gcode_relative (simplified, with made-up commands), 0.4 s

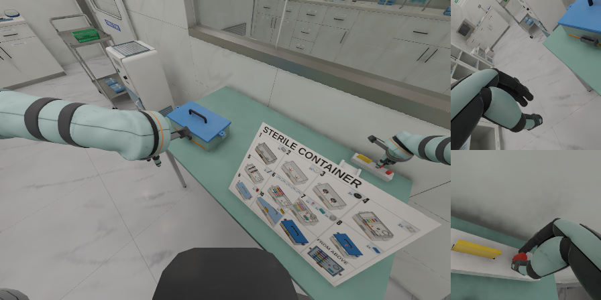R 488 -660 42, 0 0 -100, 25 -97 0, 4, tips 13 28 104, 13 52 106, 5 37 59. L 387 204 227, 0 0 -100, -64 -76 0, 24, tips 12 -21 105, 18 -57 105, 4 -57 105. Base. Head 0 44. Camera 141 -1 581, 62 0 -78, 0 -100 0

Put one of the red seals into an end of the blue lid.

T1 G91 G1 X0.4 Y0.4 Z82.3 A0.0 B0.0 C0.0 S0.0
T2 G91 G1 X-0.1 Y0.1 Z0.0 A0.0 B0.0 C0.0 S23.1
